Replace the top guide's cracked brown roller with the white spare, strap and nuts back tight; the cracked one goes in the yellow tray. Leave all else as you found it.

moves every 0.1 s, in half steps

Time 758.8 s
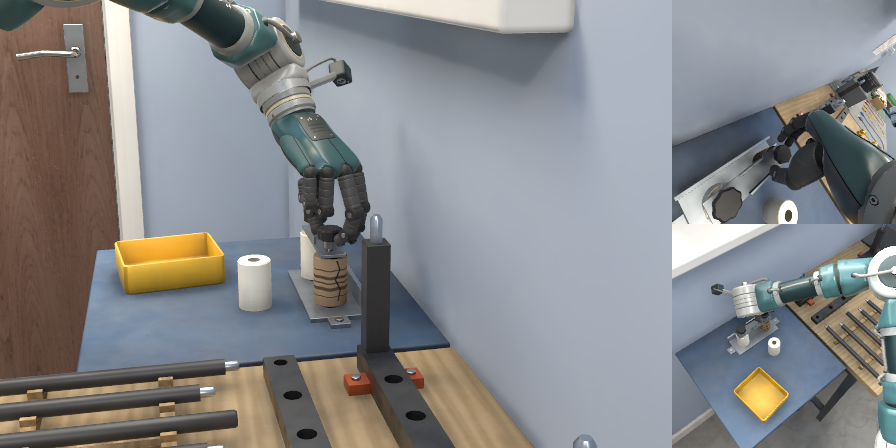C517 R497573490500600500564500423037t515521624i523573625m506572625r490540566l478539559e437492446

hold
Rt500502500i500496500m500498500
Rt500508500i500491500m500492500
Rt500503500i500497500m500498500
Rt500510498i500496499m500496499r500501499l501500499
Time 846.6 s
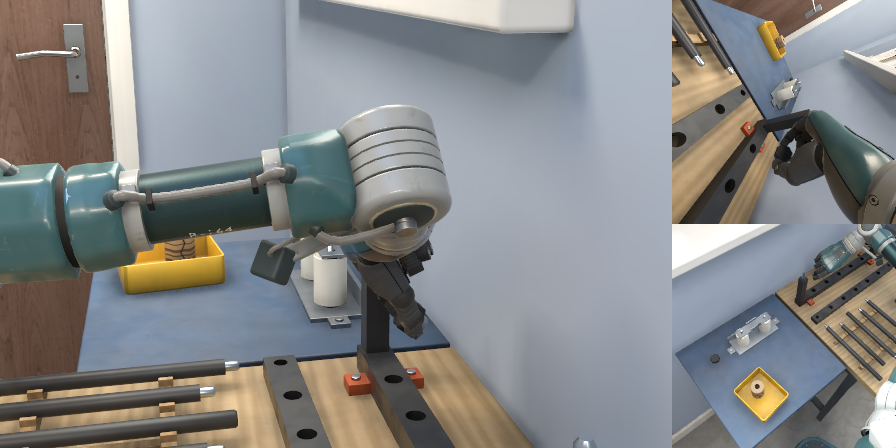C517 R511573426535590525468487594011t515530624i515567625m506545563r490543556l478542551e426543387

R418458507497524530500
R415468516499524530500
R416480528499524530500
R419488539499524530500
R429496557497524530500
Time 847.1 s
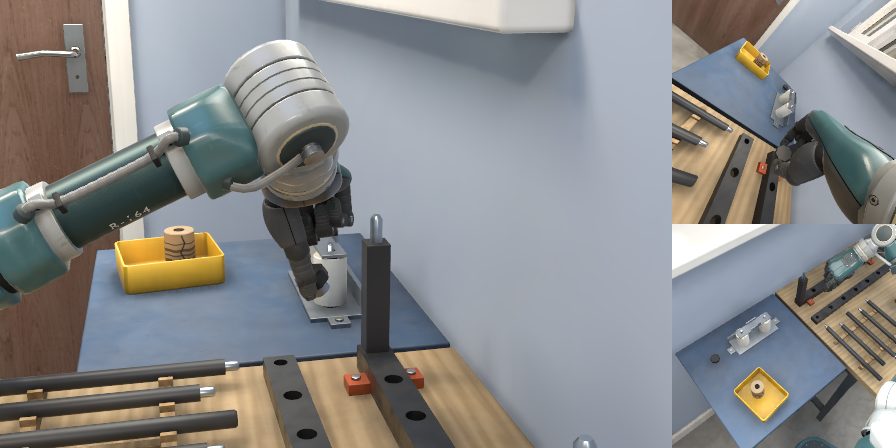C517 R489566431515597518494483598011t515530624i515567625m506545563r490543556l478542551e415554384

R440504568497524530500e479506494
R453512577499524530500e490494495
R463518582501524530500
R470522585499524530500
R472524587499524528500
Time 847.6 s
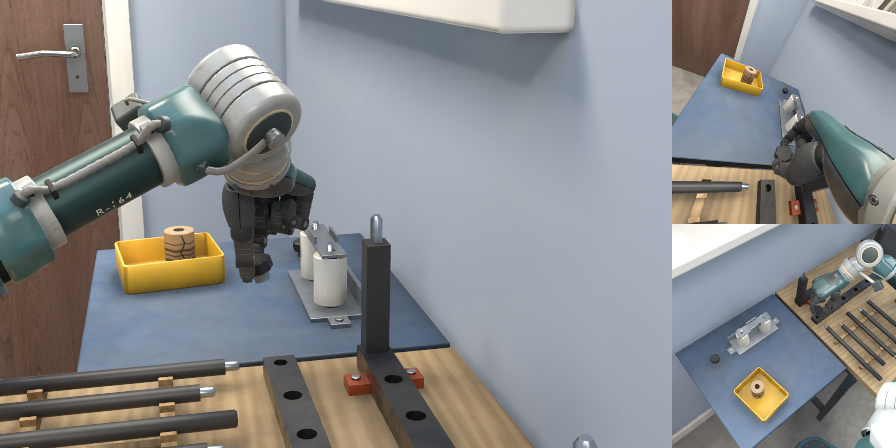C517 R477570451491598515520487597011t515530624i515567625m506545563r490543556l478542551e413553383

R474526585499526528500
R475530583499526528500e521492506
R479540578499526528500e525486508
R483548574501524528500e527478508
R489554559500518522500e525476506
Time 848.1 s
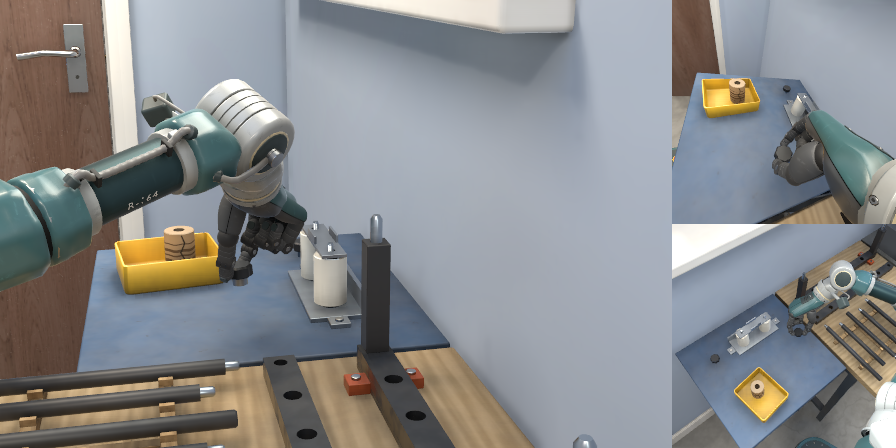C517 R470579473469593518543497590011t515530624i515567625m506545563r490543556l478542551e420548385

R494552543499512514500e521484506
R499544528501508506500e515494507
R500532518e506502503
R499518508
R498506502
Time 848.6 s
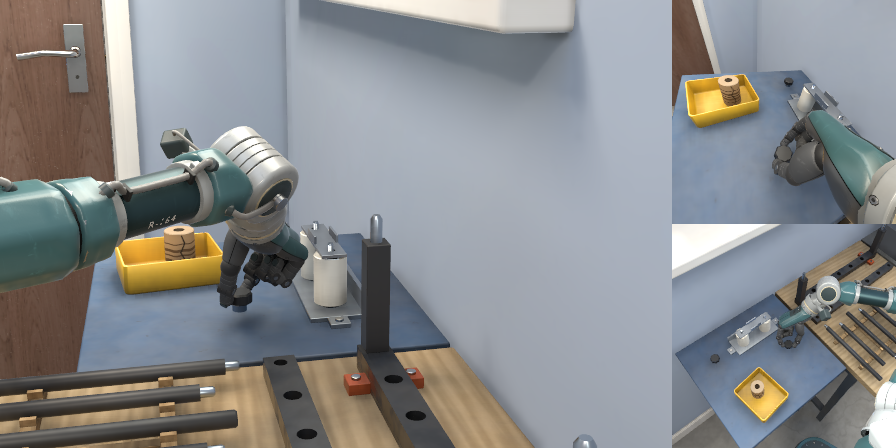C517 R470590480464591520549500587011t515530624i515567625m506545563r490543556l478542551e424545386

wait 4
R500500500
hold
hold
hold
R498500500t500515496i503484496
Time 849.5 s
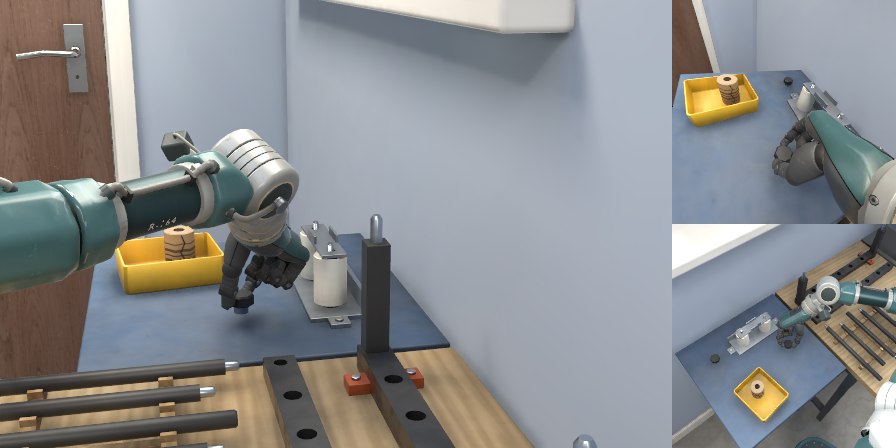C517 R470590480464591520549500587011t515530624i515567625m506545563r490543556l478542551e424545386

R498504500
R498506500
R498508500
R498508502
R498506502
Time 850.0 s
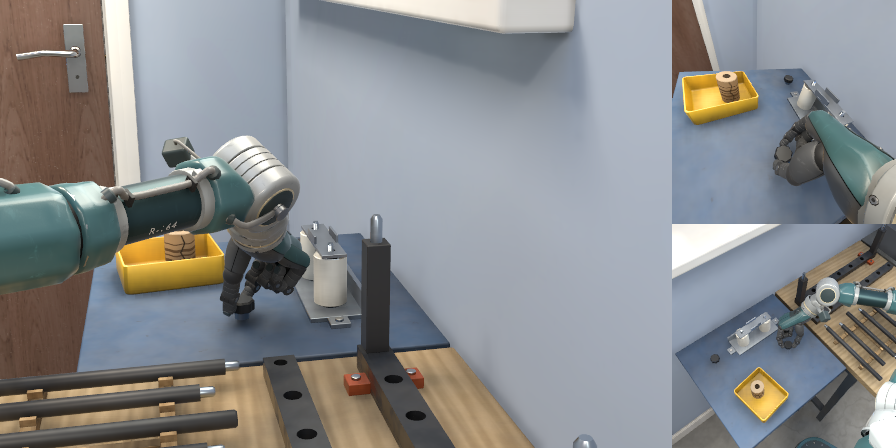C517 R470592480464591520549500587011t513529624i516566625m506545563r490543556l478542551e424545386

R498506500
R496506500t503516495
R496508500
R496508500
R498498500
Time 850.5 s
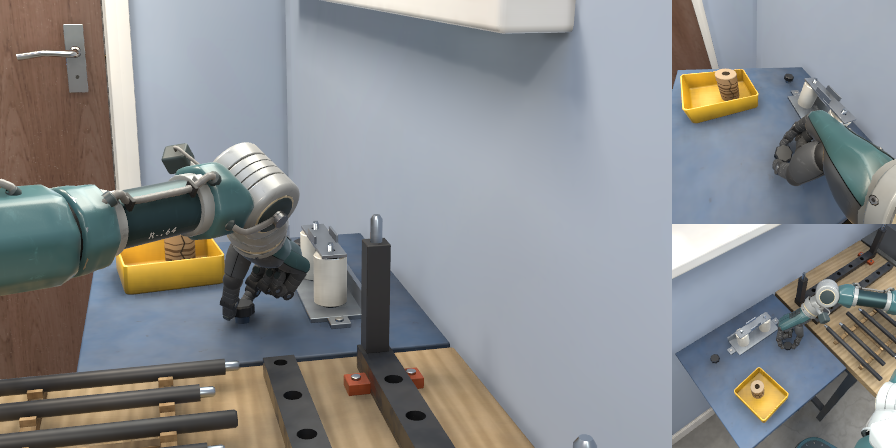C517 R470593480464591520549500587011t514530624i516566625m506545563r490543556l478542551e424545386

hold
hold
hold
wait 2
Rt502511497i501488496
R496498502t500504499i500496499
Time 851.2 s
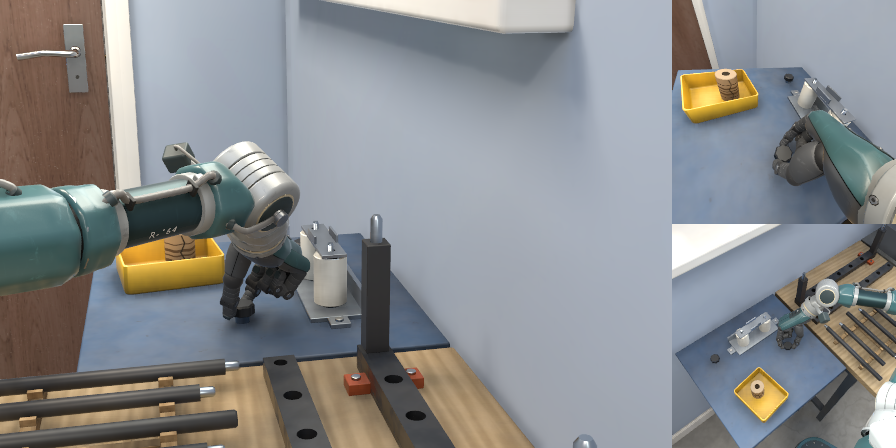C517 R470593480464591520549500587011t514530624i516566625m506545563r490543556l478542551e424545386

Rt500499500i500501500
Rt500499500
Rt500499500i501502500
Rt500498500i500502500
Rt500493500i500505500m500500502r500499501l500499501
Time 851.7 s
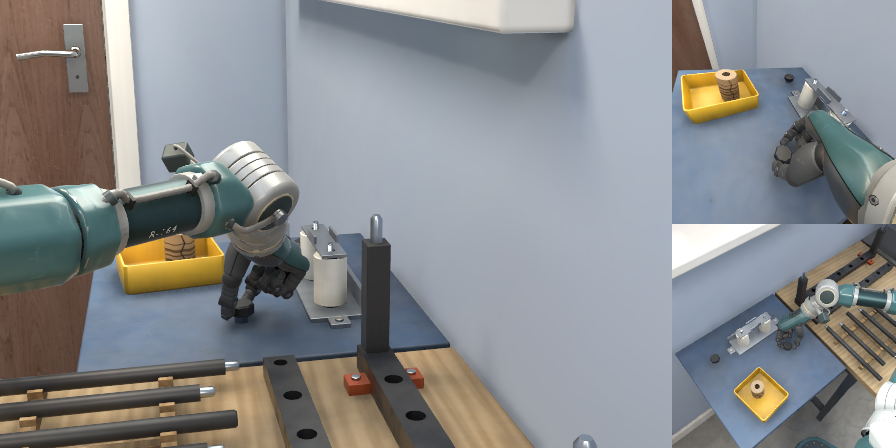C517 R470593480464591520549500587015t514527624i516569625m506545563r490543556l478542551e424545386

Rm500499506r500499502l500500503
Rt501495500r500498506l501498505
Ri499501500m500500506r500499504l501499503
Ri499500500m500500506r501497504l501498505
R498498500r501498504
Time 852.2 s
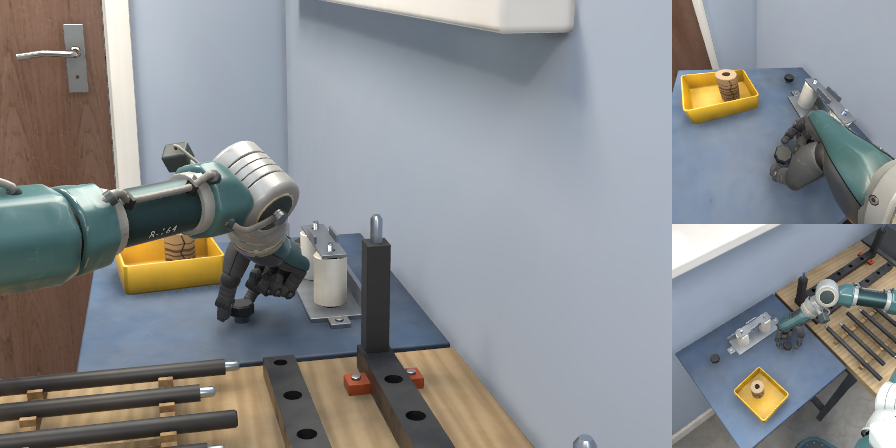C517 R470593480464591520549500587023t515521624i515574625m506544571r490541561l478540556e424545386

R498496500m500500503r500499503
R498492500
R496488500t500497500i500503500r500501501l500500501
R496484500498500498500r500501501
R496480500497500494500i500502500r500501502
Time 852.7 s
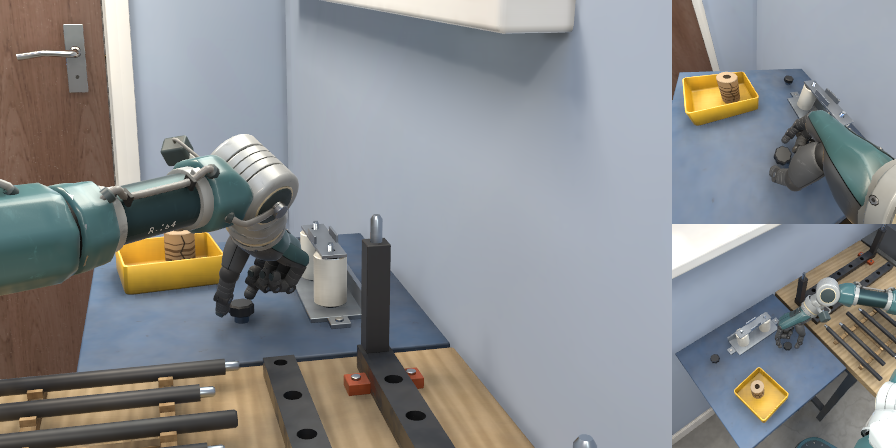C517 R470591480465591520549500587026t515519624i515576625m506544574r490540565l479539560e424546386

R494480503493500485500
R492480503486500475500
R492480505481500470500
R492482505481500468500
R492486503483500467500
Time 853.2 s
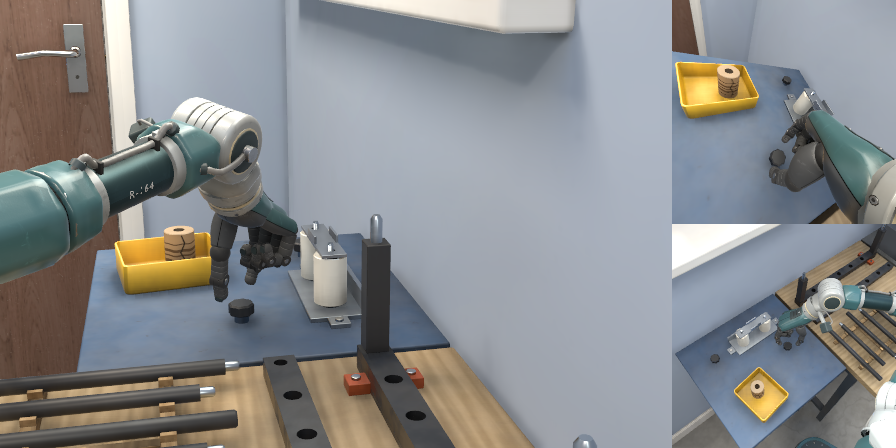C517 R470586480485599508549500587027t515518624i515576625m506544574r490541566l478539560e423546386

R492490503485500469500
R494494503490498481500
R498498502495498492500
hold
hold
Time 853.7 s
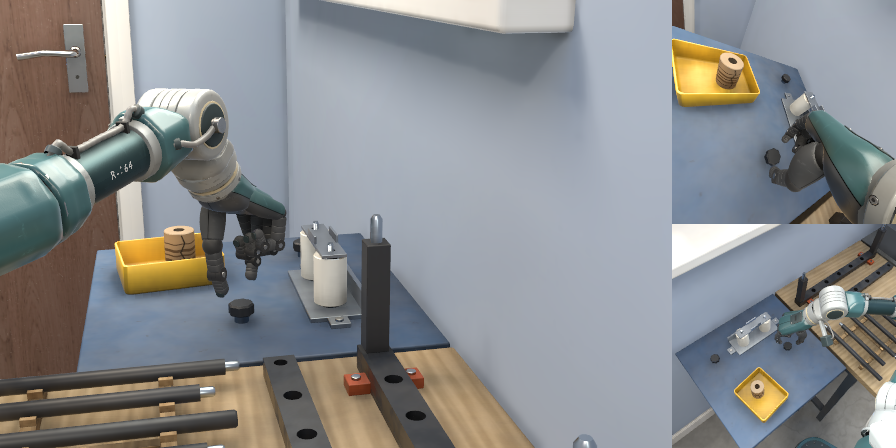C517 R470585480500600500548500588027t515518624i515576625m506544574r490541566l478539560e423546386

hold
Rt500496501i501505501m500500505
Rt500487502i503514502m499503522
Rt500478500i505522500m498525542
Rt500476498i506520498m499549543
Rt500482497i506515497m501557527
